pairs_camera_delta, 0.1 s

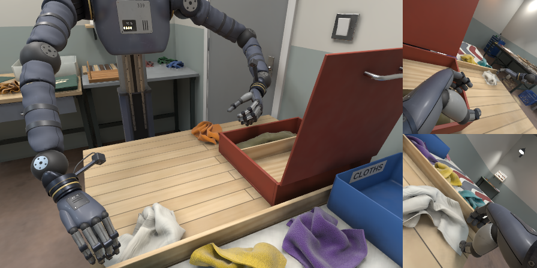R -208 246 540, 27 94 22, 71 -4 -70, 44, tips 15 17 124, 21 76 125, 4 76 125, -12 77 122, -28 79 109. L 123 -75 874, -83 54 -14, -42 -42 80, 51, tips 15 -14 124, 21 -80 125, 4 -80 125, -12 -81 122, -28 -83 109. Base. Camera 1304, 1 -89 -46

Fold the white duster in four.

R: position x=+1 y=+6 z=+2 rotation rx=-0.1 ry=+0.0 rz=+0.1 thumb thumb_x=+0 thumb_y=+0 thumb_z=+0 index index_x=+0 index_y=+0 index_z=+0 ring ring_x=+0 ring_y=+0 ring_z=+0 little little_x=+0 little_y=+0 little_z=+0 | L: position x=-20 y=+0 z=+6 rotation rx=-2.3 ry=-2.6 rz=+4.9 grip=+1 thumb thumb_x=+0 thumb_y=+0 thumb_z=+0 index index_x=+0 index_y=+0 index_z=+0 middle middle_x=+0 middle_y=+0 middle_z=+0 ring ring_x=+0 ring_y=+0 ring_z=+0 little little_x=+0 little_y=+0 little_z=+0 | base forward=+0 left=+0 turn_left=+0.0
